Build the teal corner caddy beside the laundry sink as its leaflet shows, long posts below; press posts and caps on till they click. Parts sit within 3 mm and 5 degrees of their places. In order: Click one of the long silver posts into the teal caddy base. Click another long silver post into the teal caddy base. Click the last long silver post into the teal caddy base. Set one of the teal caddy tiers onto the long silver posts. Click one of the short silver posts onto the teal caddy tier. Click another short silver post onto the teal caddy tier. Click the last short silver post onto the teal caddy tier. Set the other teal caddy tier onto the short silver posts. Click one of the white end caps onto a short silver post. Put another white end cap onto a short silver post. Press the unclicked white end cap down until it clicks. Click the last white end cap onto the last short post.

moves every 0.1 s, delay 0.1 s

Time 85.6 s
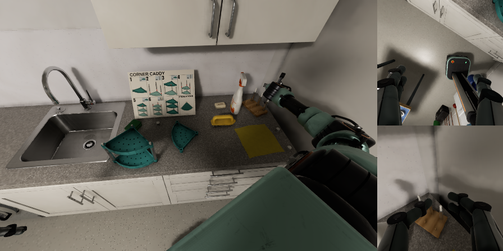C548 R620622430550541576584500446029t500476646i512523647m488523647e602585307 L378608250500600500585500553126t500575645i512426647m488426647e379506183 E468548

hold
R499500499 L500501499
R500505499e498509501 L500506498e500505502
R500511499e499515501 L500512498e500513500
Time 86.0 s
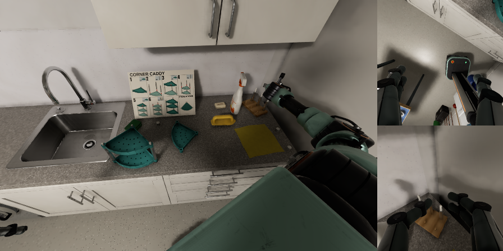C548 R620623430550541576584500446029t500476646i512523647m488523647e602585307 L378608250500600500585500553126t500575645i512426647m488426647e379506184 E468548

R500517498e499521500 L500518498e500519500
R500521498e498524500 L500523498e499521503
R500524499e497526500 L500525498e499521504
R500522499e497525501 L500524498e499521503
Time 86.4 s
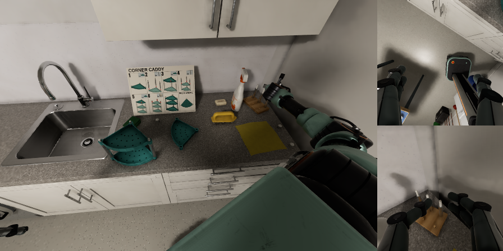C548 R620624430549541576584500446029t500476646i512523647m488523647e601586307 L378610250500600500585500553126t500575645i512426647m488426647e378506184 E468548

R500519498e498522500 L499520499e500519502
R500518498e499520500 L500518499e501518501
R500517498e499521500 L500517498e501519500
R500519498e499522500 L500520498e500520501
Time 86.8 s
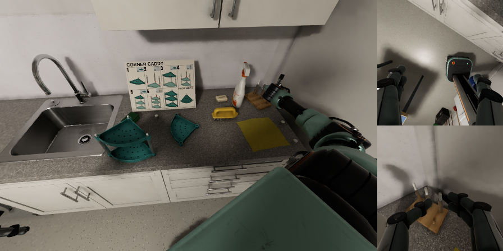C548 R620624430550541576584500446029t500476646i512523647m488523647e601585307 L378610250500600500585500553126t500575645i512426647m488426647e378505184 E468548

R500519498e499522500 L500520498e500520502
R500518499e499521500 L500518499e501519501
R500518499e499522501 L500519499e501520501
R500519498e499522500 L500520498e500521501
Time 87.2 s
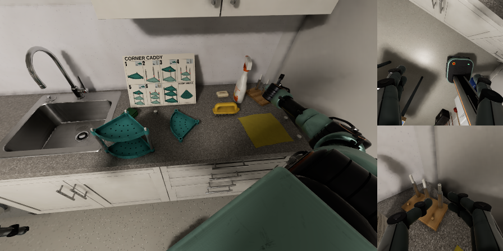C548 R620624430550541576584500446029t500476646i512523647m488523647e601585307 L378609250500600500585500553126t500575645i512426647m488426647e379505184 E468548

R500519498e499522500 L500520498e500520501
R500514498e501518501 L500515498e501518499
R500508499e501513501 L500510498e502514499
R500501499
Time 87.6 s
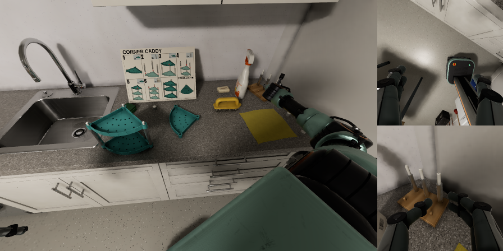C548 R620623430550541576584500446029t500476646i512523647m488523647e601585307 L378608250500600500585500553126t500575645i512426647m488426647e379505184 E468548

hold
hold
hold
hold
R503501504
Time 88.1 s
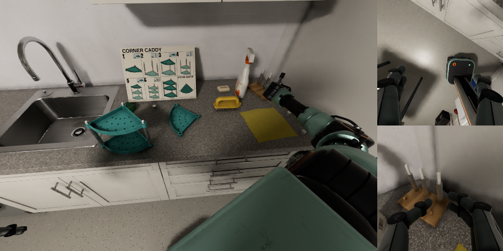C548 R620622430550541576584500446029t500476646i512523647m488523647e602585307 L378608250500600500585500553126t500575645i512426647m488426647e379506183 E468548

R506504508501500500500
R504503506
R501500501
hold
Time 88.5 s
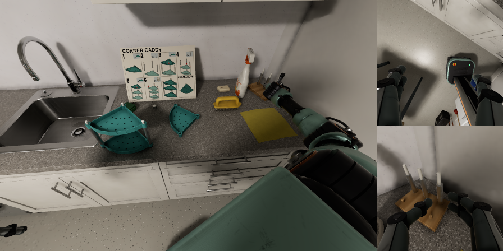C548 R621624433549541577584500446029t500476646i512523647m488523647e598588309 L378608250500600500585500553126t500575645i512426647m488426647e379506183 E468548

hold
hold
hold
R505502505
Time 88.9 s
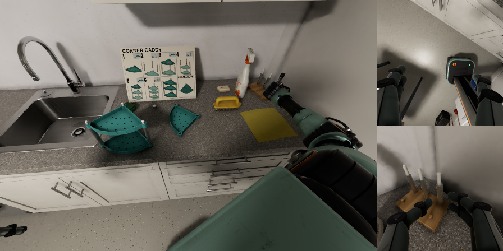C548 R621624433550541577584500446029t500476646i512523647m488523647e598588309 L378608250500600500585500553126t500575645i512426647m488426647e379506183 E468548

R510505512
R512508517
R512509518500501499500
R510508516
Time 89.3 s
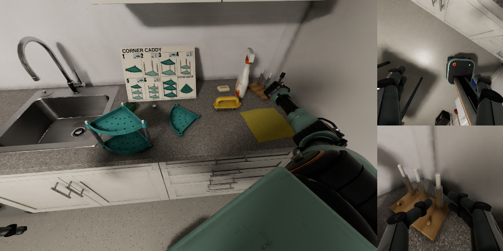C548 R626627439550541577584500446029t500476646i512523647m488523647e588591317 L378608250500600500585500553126t500575645i512426647m488426647e379506183 E468548

R507506512
R504502505
hold
hold
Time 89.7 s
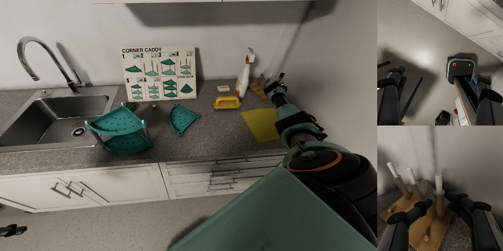C548 R629629443550540576584499445029t500476646i512523647m488523647e581589322 L378608250500600500585500553126t500575645i512426647m488426647e379506183 E468548

hold
hold
hold
Rt500505500i500495500m500495500
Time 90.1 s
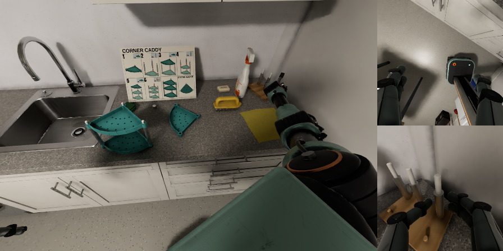C548 R629629443551540576584499445029t500476646i512523647m488523647e581589323 L378608250500600500585500553126t500575645i512426647m488426647e379506183 E468548

hold
Rt500505500i500495500m500495500
Rt500505500i500495500m500495500
Rt500505500i500495500m500495500
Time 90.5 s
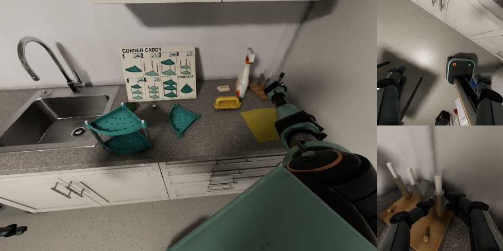C548 R629629443551540576583499445020t500481646i512518647m488518647e581589323 L378608250500600500585500553126t500575645i512426647m488426647e379506183 E468548

Rt500505500i500495500m500495500
Rt500501500i500499500m500495500
Rt500505498i500496499m500496499
Rt500516493i500488495m500489495
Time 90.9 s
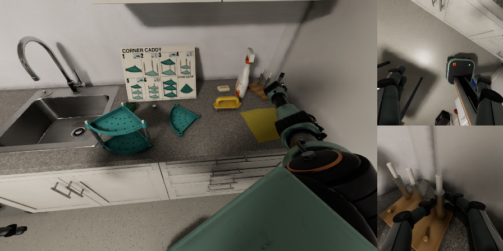C548 R629629443551540576583499445014t500484646i512516647m488515647e581589323 L378608250500600500585500553126t500575645i512426647m488426647e379506183 E468548

Rt500526486i500480491m500482491
Rt500528484i500478489m500479489
Ri500478490m500479490
hold
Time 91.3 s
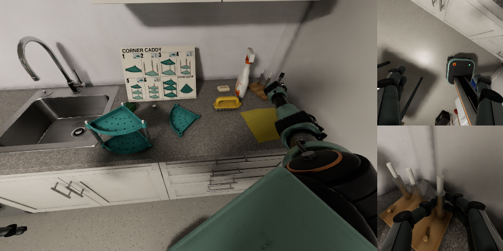C548 R629629443551540576583499445010t500486645i512514646m488513646e581589323 L378608250500600500585500553126t500575645i512426647m488426647e379506183 E468548

Rt500526486
hold
R500492499
R500480499
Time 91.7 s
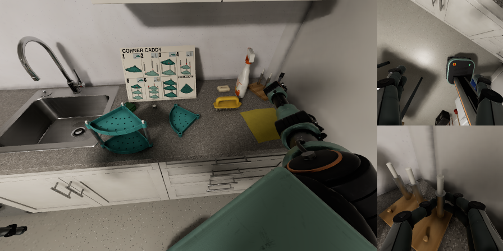C548 R629629443551540576583499445010t500486645i512514646m488513646e581589323 L378608250500600500585500553126t500575645i512426647m488426647e379506183 E468548

R495473495500497500500
R483474490499493499500
R470479485498492498500
R460483482498495497500
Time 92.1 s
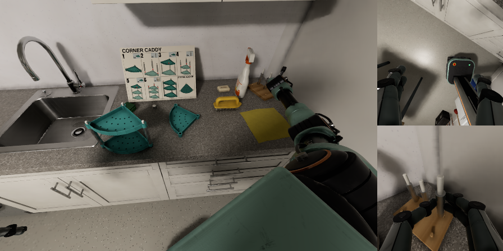C548 R623619441546541579587498450010t500486645i512514646m488513646e590589317 L378608250500600500585500553126t500575645i512426647m488426647e379506183 E468548

R454485480498498497500
R453486480498499497500
R453487480498500497500
R453487480498500498500
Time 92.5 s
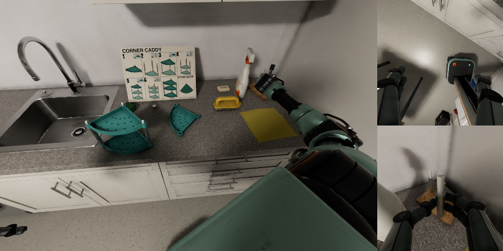C548 R604613433545541579588492454010t500486645i512514646m488513646e598587310 L378608250500600500585500553126t500575645i512426647m488426647e379506183 E468548

R452487479498500498500
R452487479498500497500
R453487480498500497500
R452488481498500498500
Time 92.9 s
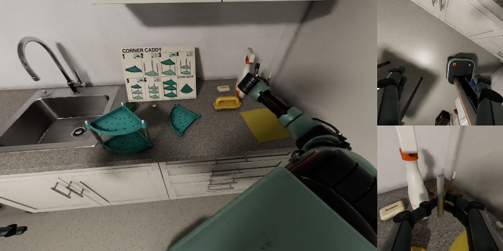C548 R583608424547542578588487454010t500486645i512514646m488513646e595592309 L378608250500600500585500553126t500575645i512426647m488426647e379506183 E468548

R452488481498499498500
R452488481498497498500
R453488481499496498500
R454488481499495499500
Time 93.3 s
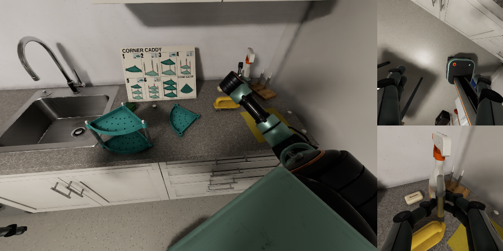C548 R558603415545543578589482458010t500486645i512514646m488513646e577607310 L378608250500600500585500553126t500575645i512426647m488426647e379506183 E468548

R454487482499493500500
R453487482498491500500
R453488482498489500500
R454488482499486501500
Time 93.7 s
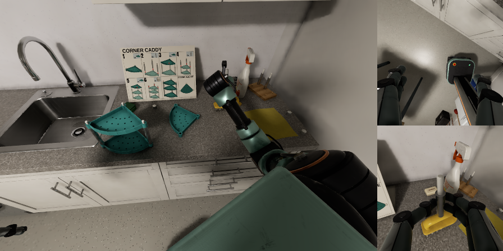C548 R540598408536545582593481469010t500486645i512514646m488513646e565614310 L378608250500600500585500553126t500575645i512426647m488426647e379506183 E468548

R455488483499484501500
R455488483499483502500
R458489484499483502500
R460490484498482502500
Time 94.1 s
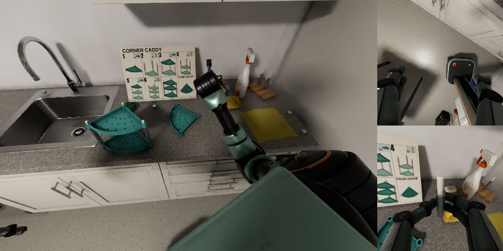C548 R519594401515546587598483492010t500486645i512514646m488513646e552619307 L378608250500600500585500553126t500575645i512426647m488426647e379506183 E468548

R462492485498481503500
R463492485499481503500
R465492485499482502500
R465493485499482502500
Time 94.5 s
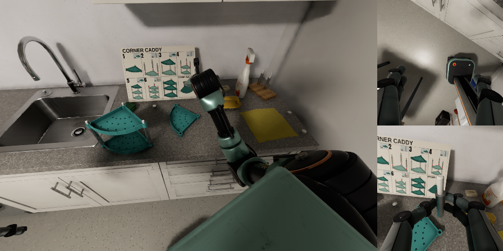C548 R501590395489548587597486520010t500486645i512514646m488513646e545620305 L378608250500600500585500553126t500575645i512426647m488426647e379506183 E468548

R465494485499482503500
R466494485499481503500
R466494485499481502500
R466494484499482502500
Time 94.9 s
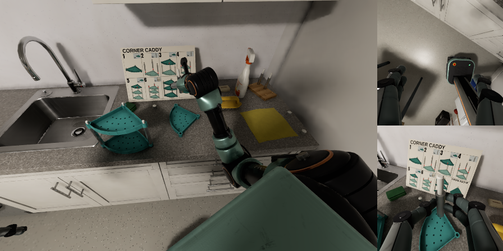C548 R485588388464549580588489546010t500486645i512514646m488513646e540621304 L378608250500600500585500553126t500575645i512426647m488426647e379506183 E468548

R465495483498482502500
R464495483498481502500
R465495483499482502500
R464495483499481503500i500477489
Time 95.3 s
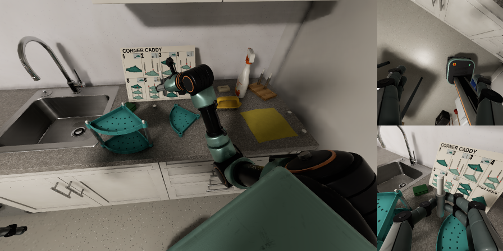C548 R468586381443549566572492569010t500486645i512514646m488513646e533620304 L378608250500600500585500553126t500575645i512426647m488426647e379506183 E468548

R465496483499482502500
R464496482499481502500
R464496482499482502500
R464496482499482502500
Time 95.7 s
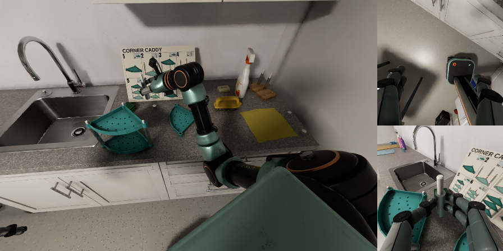C548 R452584373426548547551495586010t500486645i512514646m488513646e524618304 L378608250500600500585500553126t500575645i512426647m488426647e379506183 E468548

R464496482499481502500
R464496483499481501500
R465497483499482501500
R465498482499482502500
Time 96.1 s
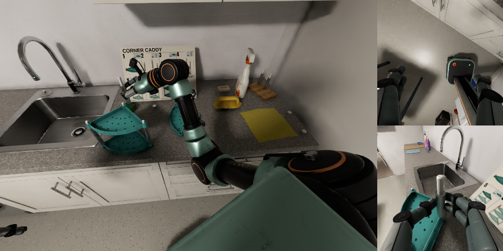C548 R435583365415548523525498597010t500486645i512514646m488513646e514613304 L378608250500600500585500553126t500575645i512426647m488426647e379506183 E468548

R465498482499482502500
R466498483499482501500
R473498486500485501500
R487498493500492501500
